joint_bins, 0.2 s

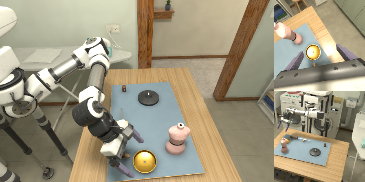R joints -48 105 80 131 107 78 -76, 696 -147 170, 56 -11 -82, -21 -98 -1, 110. Torso joints 641. Base. Camera 728 -407 680, -6 75 -65, 100 7 -2

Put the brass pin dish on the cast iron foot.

127 127 130 128 130 127 129 255 128 128 128 128
